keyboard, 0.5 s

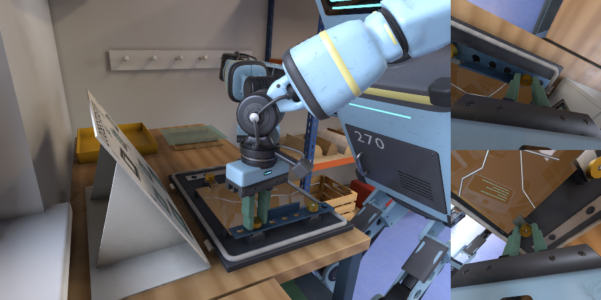R 91 317 727, 1 100 0, -99 1 12, 24. L 61 313 461, 0 100 -1, -81 -1 -58, 24. Base. Camera 372, 0 35 94, 100 -1 0

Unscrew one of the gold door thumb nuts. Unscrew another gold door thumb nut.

R> d1 e8 z15 L> d1 f1 e8 z15
